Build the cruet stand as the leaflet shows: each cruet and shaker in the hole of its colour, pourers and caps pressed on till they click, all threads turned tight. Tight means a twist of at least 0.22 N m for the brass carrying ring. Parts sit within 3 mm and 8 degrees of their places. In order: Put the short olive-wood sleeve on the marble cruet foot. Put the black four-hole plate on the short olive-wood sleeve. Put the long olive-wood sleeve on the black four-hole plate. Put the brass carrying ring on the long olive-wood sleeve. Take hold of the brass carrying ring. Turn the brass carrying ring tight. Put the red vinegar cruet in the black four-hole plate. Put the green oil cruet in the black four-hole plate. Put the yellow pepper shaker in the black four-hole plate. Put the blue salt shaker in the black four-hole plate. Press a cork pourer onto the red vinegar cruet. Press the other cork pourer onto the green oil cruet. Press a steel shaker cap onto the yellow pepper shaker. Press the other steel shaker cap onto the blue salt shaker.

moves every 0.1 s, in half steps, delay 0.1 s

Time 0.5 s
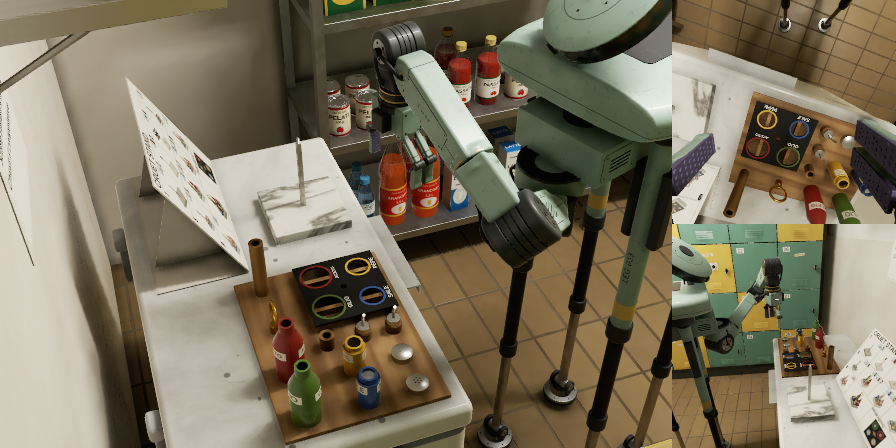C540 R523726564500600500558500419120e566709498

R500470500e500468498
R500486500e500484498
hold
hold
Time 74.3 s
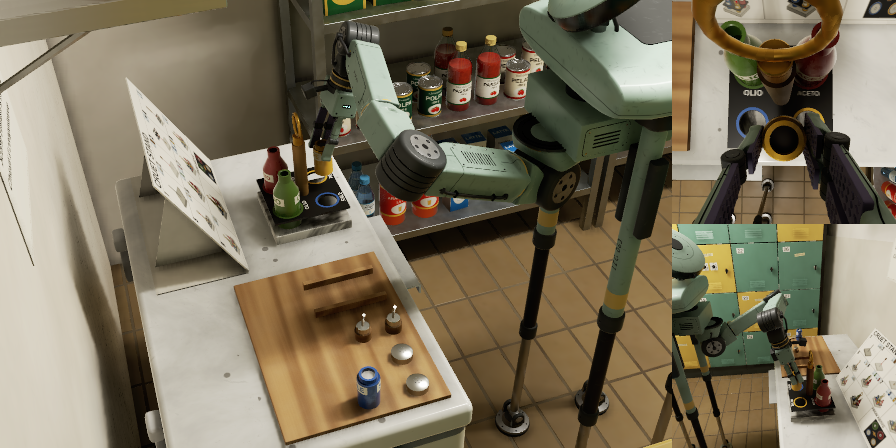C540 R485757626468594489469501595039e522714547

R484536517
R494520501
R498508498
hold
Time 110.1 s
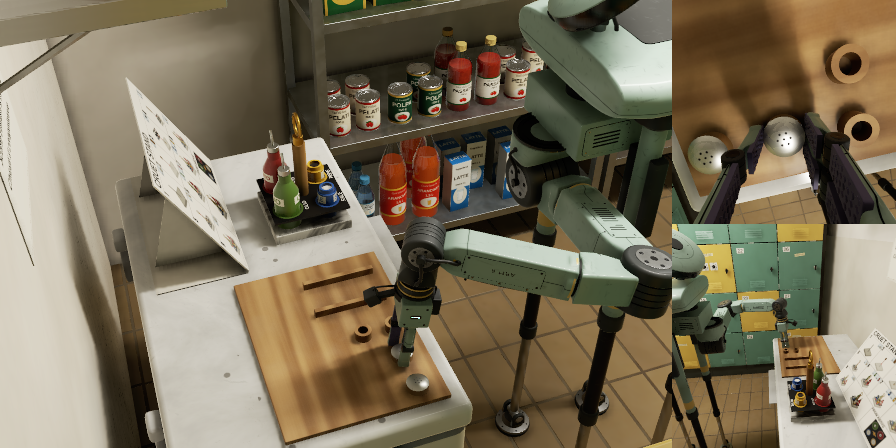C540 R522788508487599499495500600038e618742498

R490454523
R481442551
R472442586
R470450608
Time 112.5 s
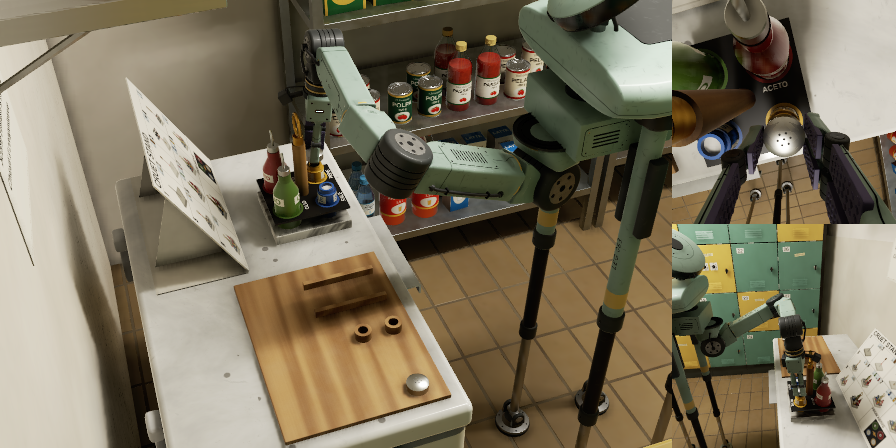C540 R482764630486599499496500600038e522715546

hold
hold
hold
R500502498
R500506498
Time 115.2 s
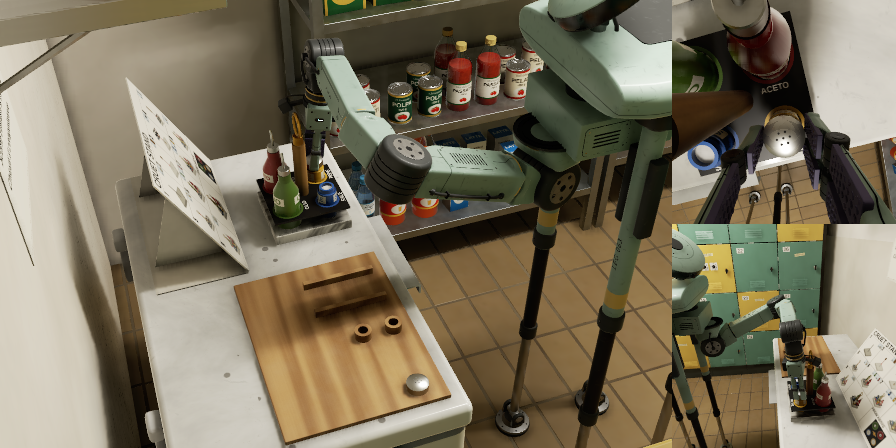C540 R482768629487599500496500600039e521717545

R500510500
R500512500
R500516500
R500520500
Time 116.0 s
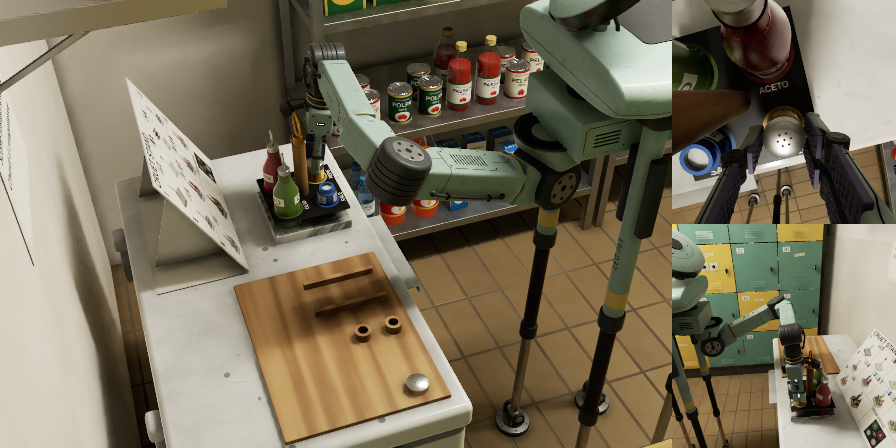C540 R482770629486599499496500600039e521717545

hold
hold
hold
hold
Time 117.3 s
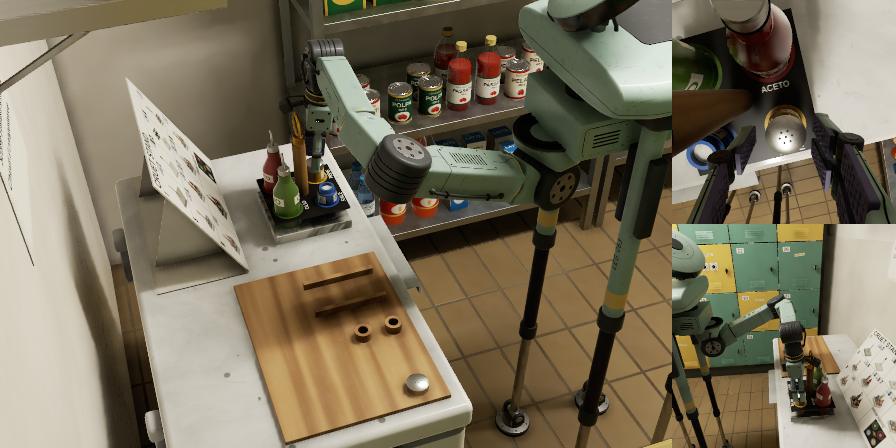C540 R483764629487599499496500600054e523714544

R551446424500518502500
R557468395500524502500e565514399
R557490377500528500500e574540386
R552504370500530500500e582554389
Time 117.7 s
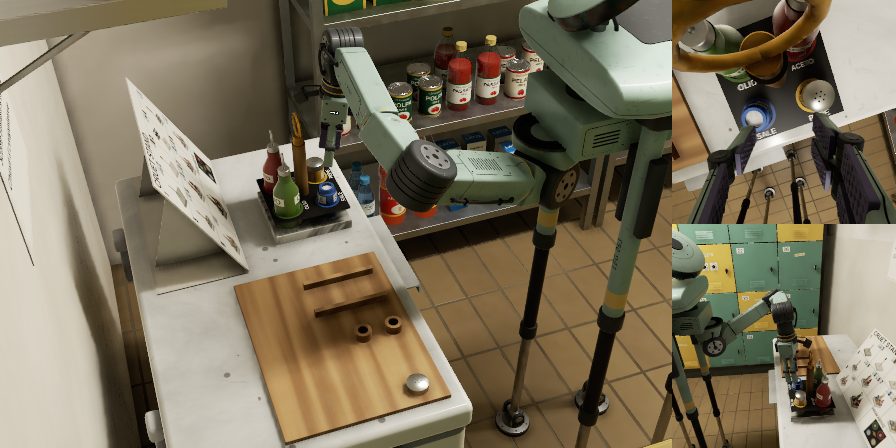C540 R493755612485599502509500600054e536716526

R546512366500528500500e594560394
R542514365498528500500e615540406
R538516363498528498500e632526417
R536516361498526498500e639526430
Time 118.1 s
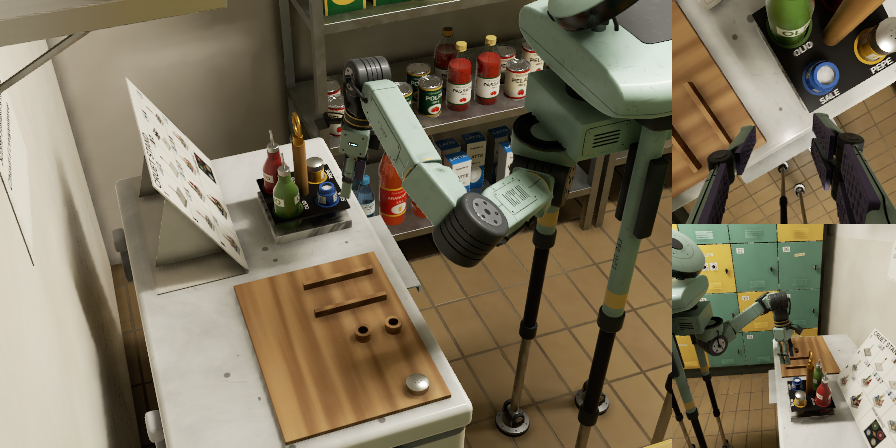C540 R503757585485599505530500595054e560725506

R534516360500526498500e641522446
R532516364498526500500e634522462
R532516362498526500500e627516477
R532516362498526500500e619510488
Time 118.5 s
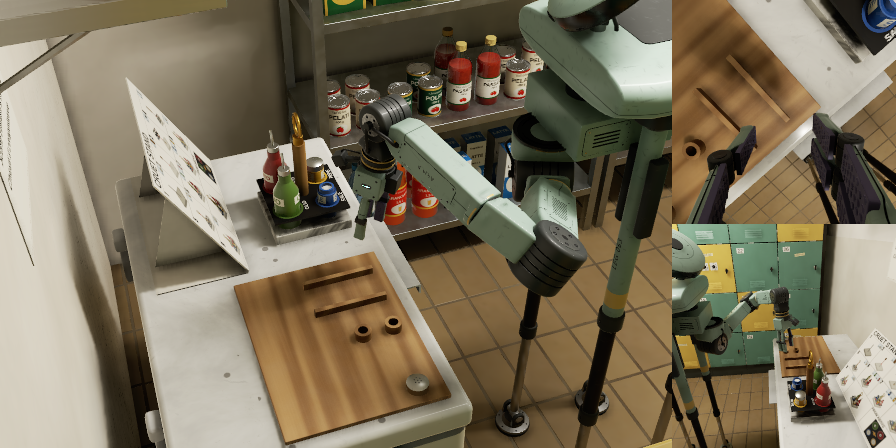C540 R510760556486599508547500588054e588730497

R530516364498526498500e605506497
R530516366498526498500e592500504
R532518364498526498500e582496509
R534518366498524500500e569498510
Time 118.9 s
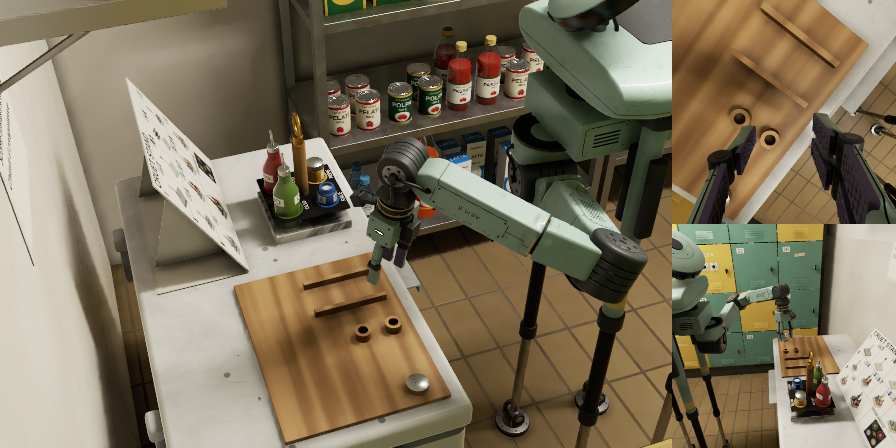C540 R517763528488599510563499578054e608731497

R536522365498526500500e551506509
R536526367496528500500e541498510
R535538381496528498500e530510505
R533548399496526498500e520524500
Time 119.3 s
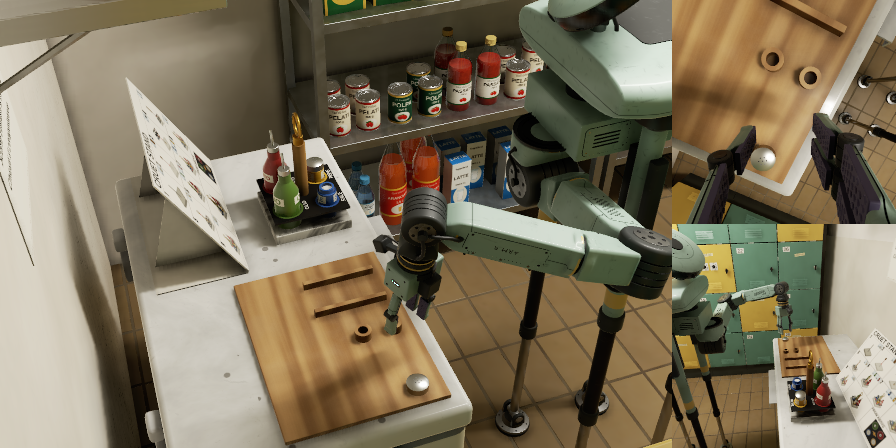C540 R524768500491599512577500564054e617732499

R522552434498520500500
R509548467498512500500
R501532494
hold
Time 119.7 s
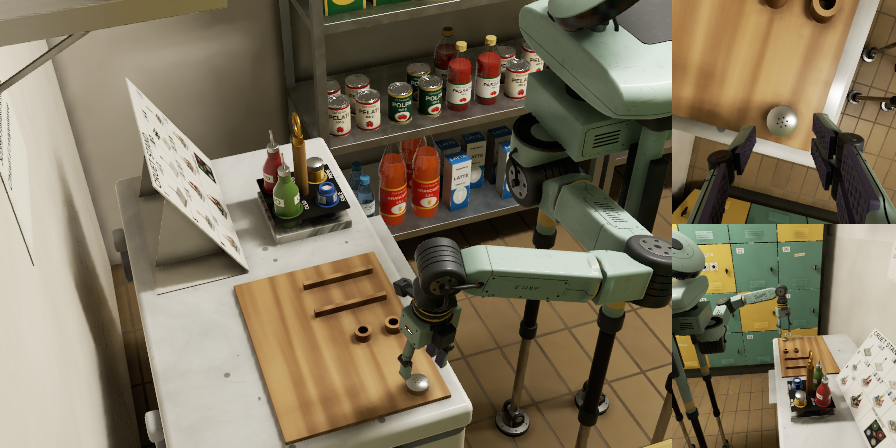C540 R528778488493599512584500554054e619738498

R500502500
hold
hold
R498510500
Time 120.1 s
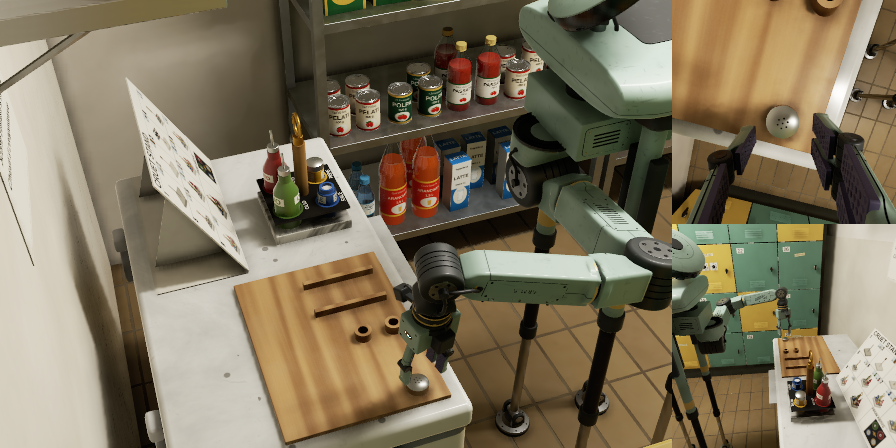C540 R528779488493599512584500554054e619738498

R496522502
R494534503
R496536504
R498532502
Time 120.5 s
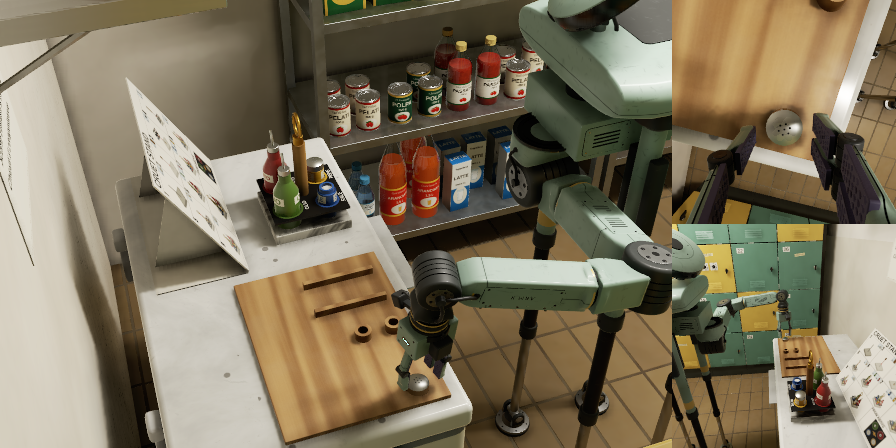C540 R527785489493599512584500554054e619741498

R500524502500500500474
R498514502
hold
hold
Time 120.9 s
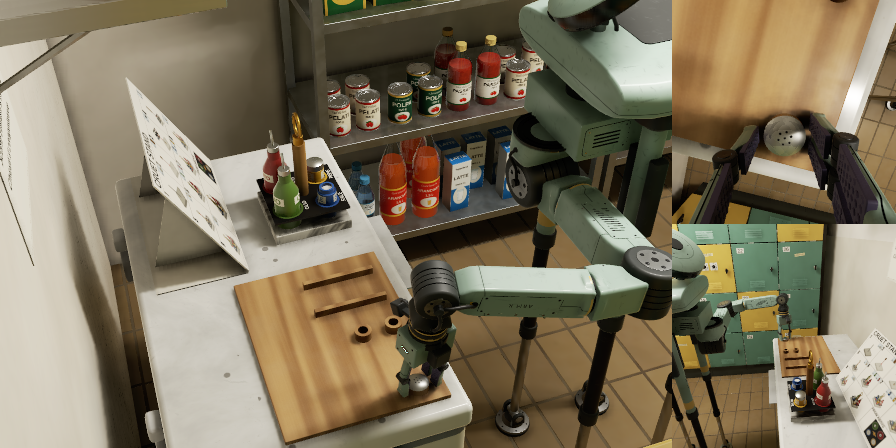C540 R527788489493599512584500554041e619743498

hold
hold
hold
hold
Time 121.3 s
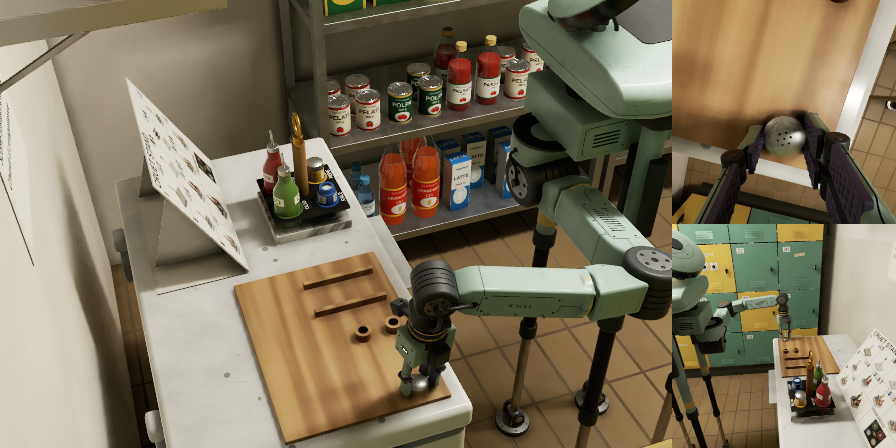C540 R527788489493599512584500554038e619743498

hold
R500490502
R500476502
R494458520
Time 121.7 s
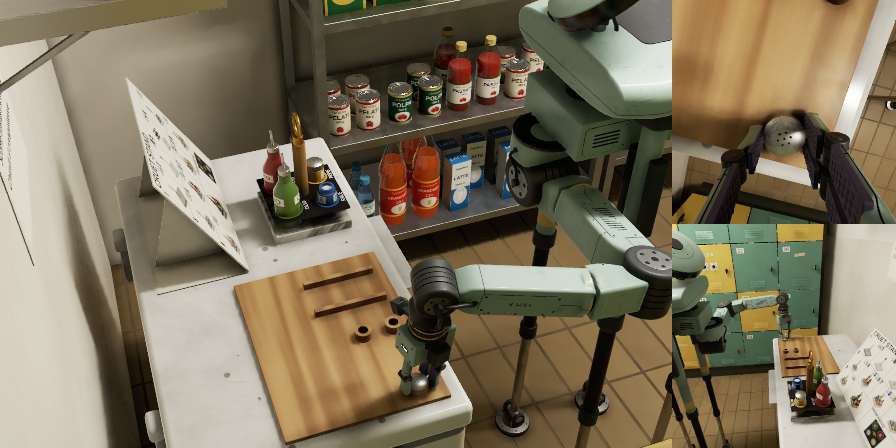C540 R527786489493599512584500554038e619742498

R486446543
R478444572
R469448598
R462454615
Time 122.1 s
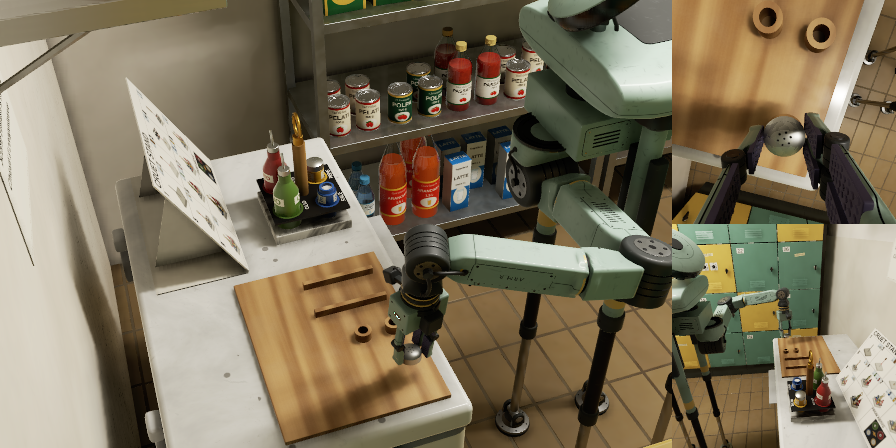C540 R523774503493599511584500554038e615735498

R459460621
R459466623
R459468625
R459470625
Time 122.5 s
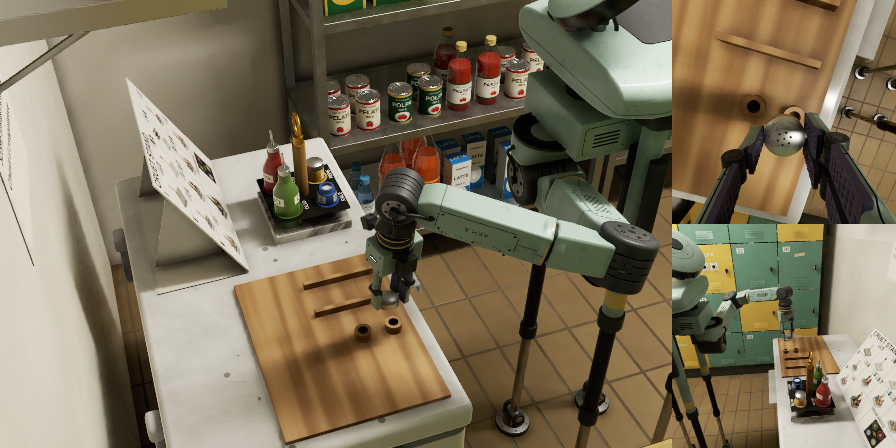C540 R514767529493599511584500554038e603726498

R461472623
R461476625e420452519
R459476627e404472518
R457478627e392486521
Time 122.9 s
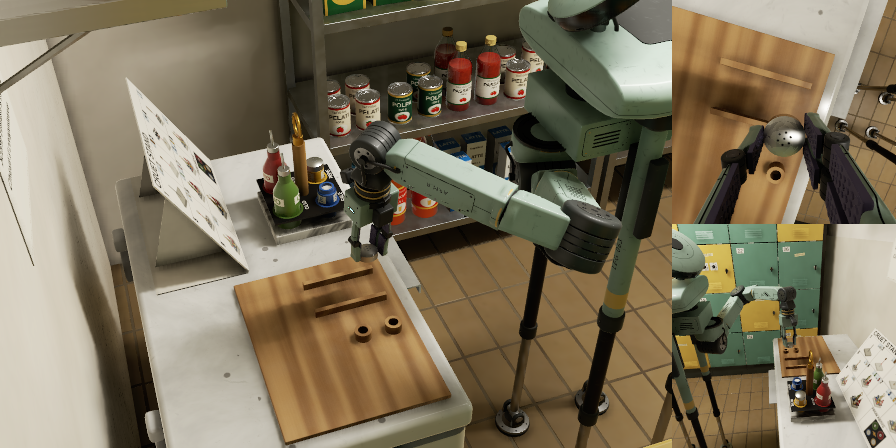C540 R506761555493599511584500554038e585718501

R459480623e383500526
R459482627e380496538
R459484625e378506545
R457490627e378502558
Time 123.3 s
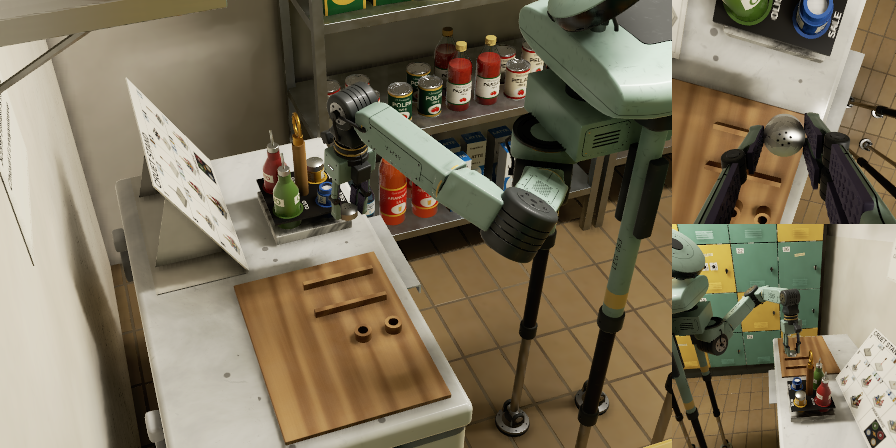C540 R497757581493599511584500554038e560717509

R459498623e392500565
R464510611e400514563
R472524592e419524553
R481534557e453518532
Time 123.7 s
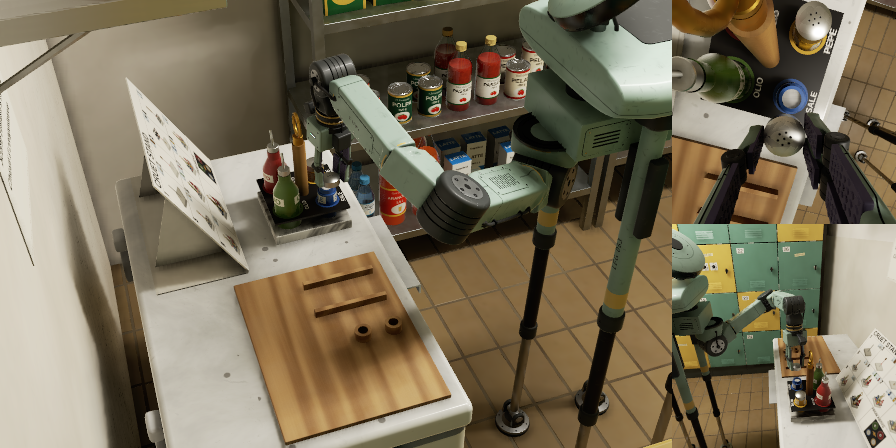C540 R489759604493599511584500554038e539719522

R490536527
R497524508
R500512500
hold
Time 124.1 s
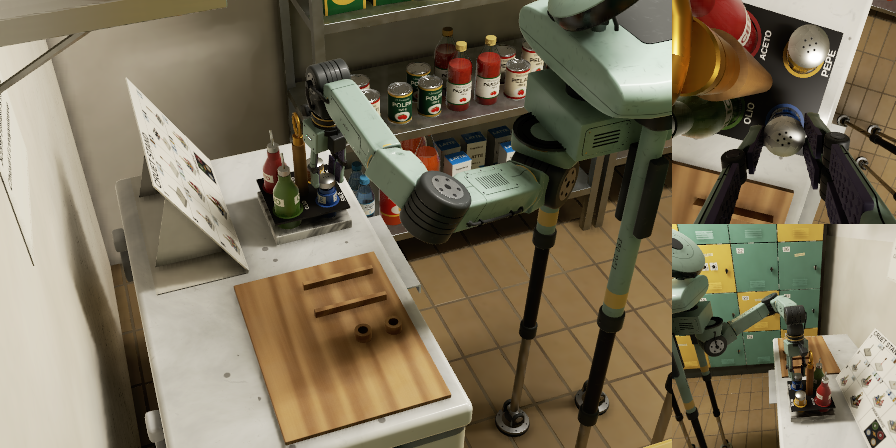C540 R488764608493599512584500554038e536721524

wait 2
R500502500
R500506502
R502510502
R502512502
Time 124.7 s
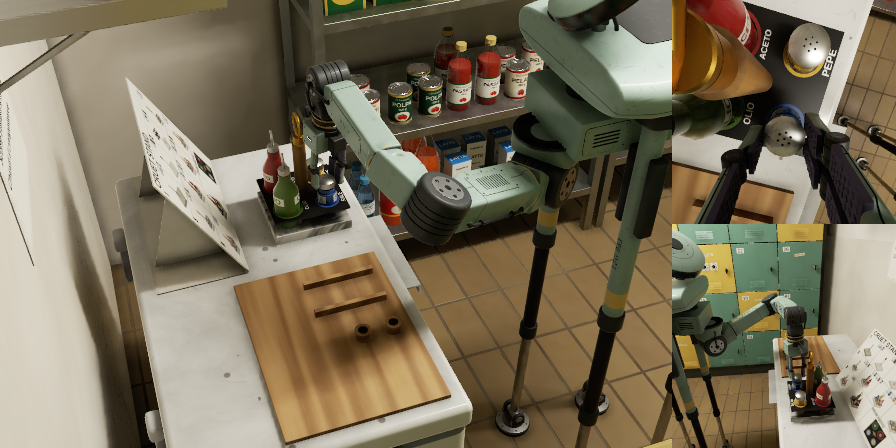C540 R488765608493599512584500554038e536721523

R500512500
R500512500
R500516500500502500500
R500520500
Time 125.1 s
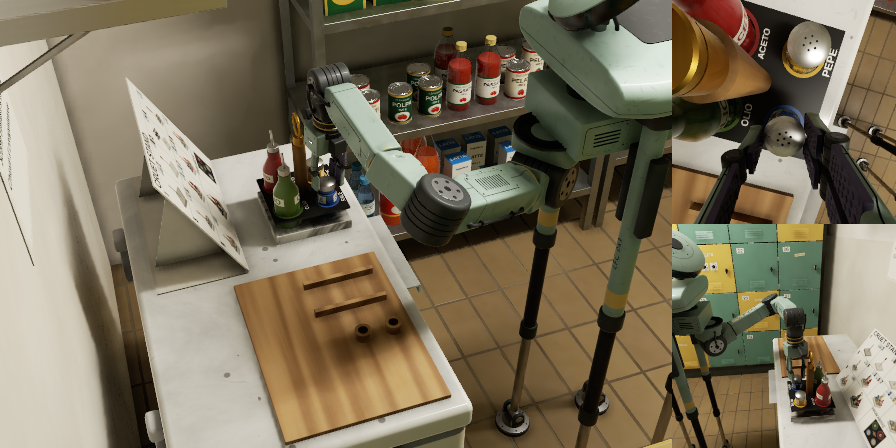C540 R488766609492599512584500554038e536722523

R500522498
R500516500
R500518500
R498520502
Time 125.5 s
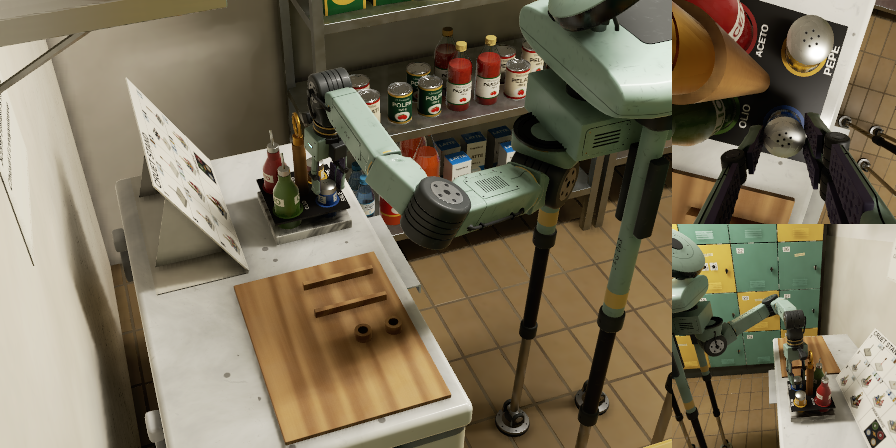C540 R488769608492599512585500553038e536723523

R498500500
hold
hold
hold
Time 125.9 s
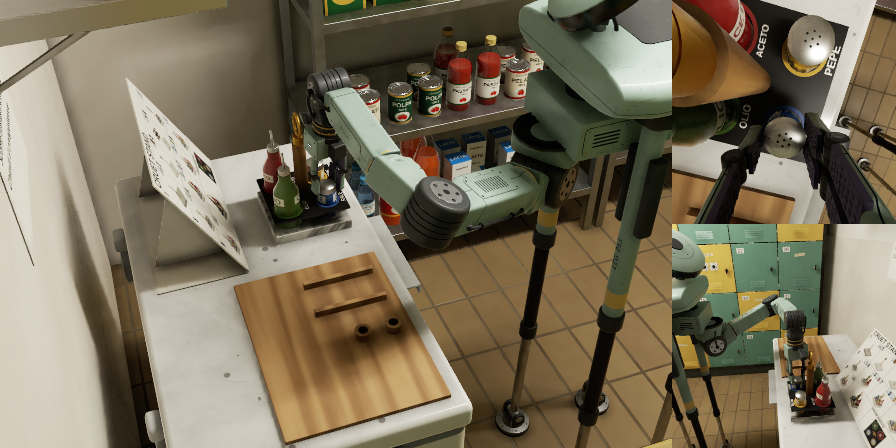C540 R488769608493599512585500553038e535723523

hold
hold
R500500500500500500516
hold
hold
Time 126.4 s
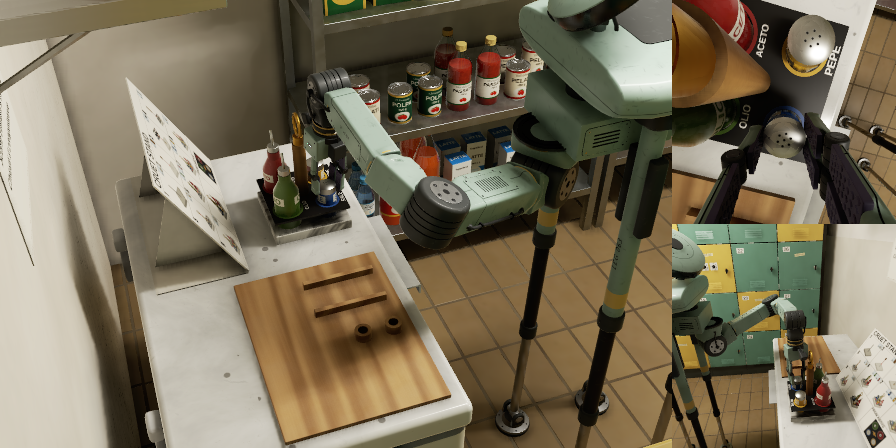C540 R488769608493599512585500553040e535723523

hold
hold
hold
R502488500
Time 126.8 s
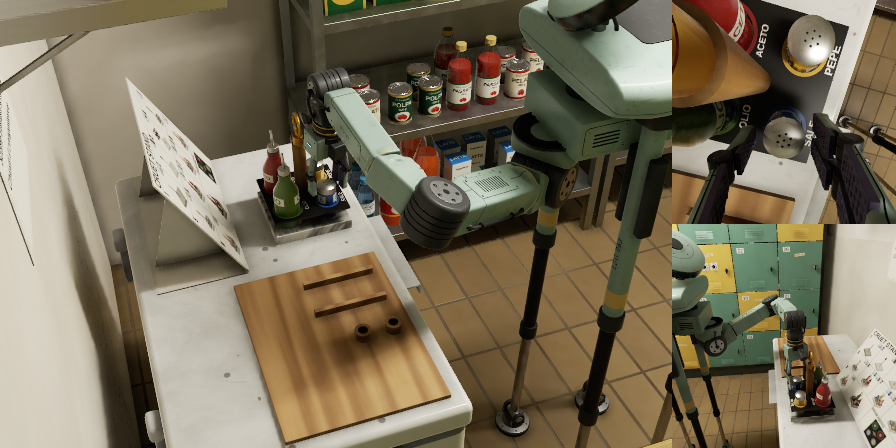C540 R488769608493599512585500553054e535723523

R506468499502500502500
R528450504508500505540
R565442518513500509540
R592442530519500512540
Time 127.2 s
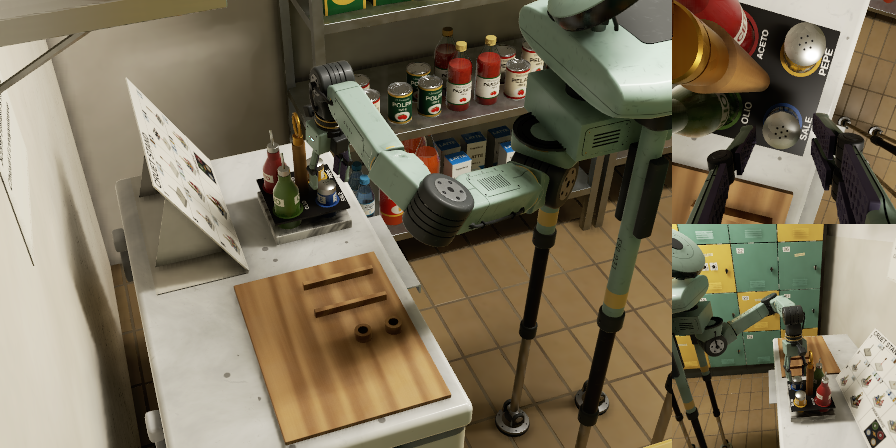C540 R492761609490598515585500553056e540720520

R599456537519500512540
R589468534517500508540
R564478526512500505540
R537486515508500503537
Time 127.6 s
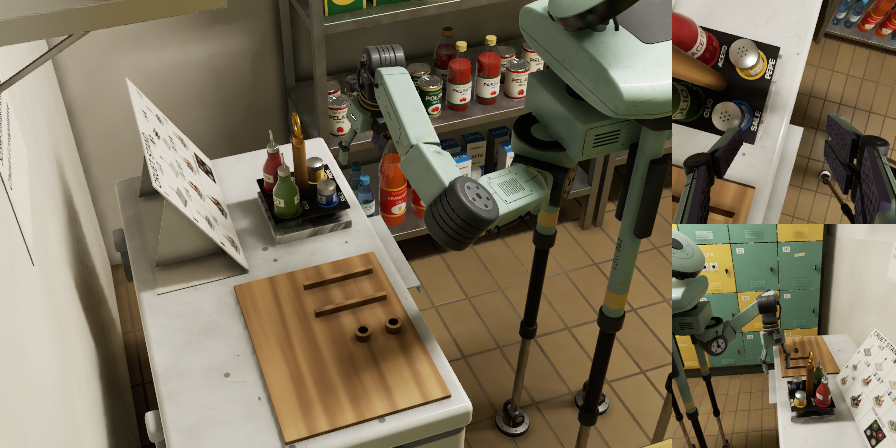C540 R511752616482595527584501554088e547718516

hold
R504500500
R500500500
hold
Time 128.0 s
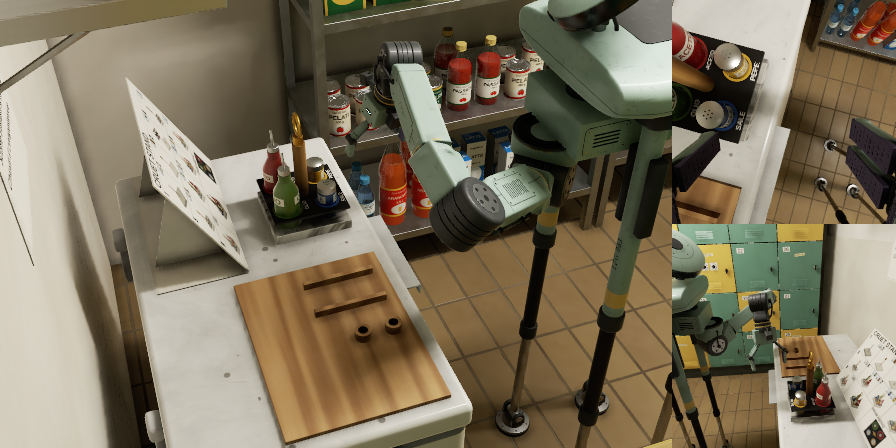C540 R514751617481594529584500554120e548718515

hold
hold
hold
hold
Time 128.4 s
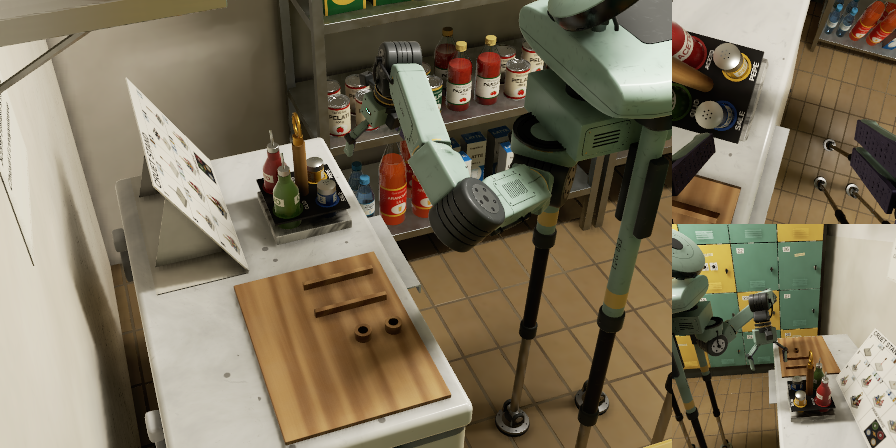C540 R514751617481594529584500554120e547718515

hold
hold
hold
hold
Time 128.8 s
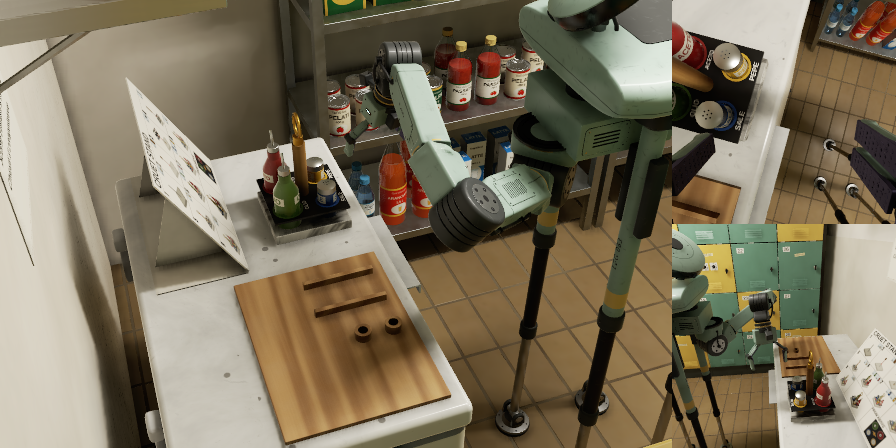C540 R514751617481594529584500554120e547718515

done
